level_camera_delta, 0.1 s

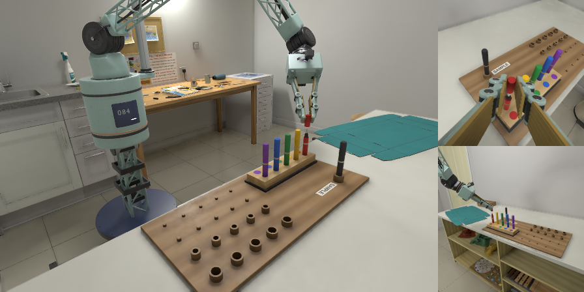R 282 256 842, -11 64 -76, -99 0 14, 16. Base. Camera 440, -2 39 92, 100 5 0

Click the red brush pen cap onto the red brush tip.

R500517500500500500484 B500500500
